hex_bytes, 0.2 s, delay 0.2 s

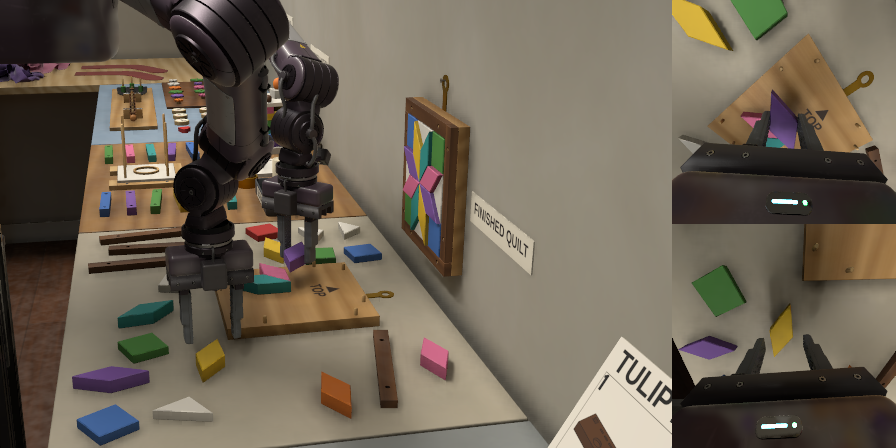R -165 544 1151, 0 100 0, 96 0 29, 54. L -59 533 1431, 0 100 0, 85 0 -52, 37. Base. Camera 600, 0 32 95, 100 -1 0

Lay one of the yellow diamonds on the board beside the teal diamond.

80080080080080080081C8008048088097FD809B70800800800
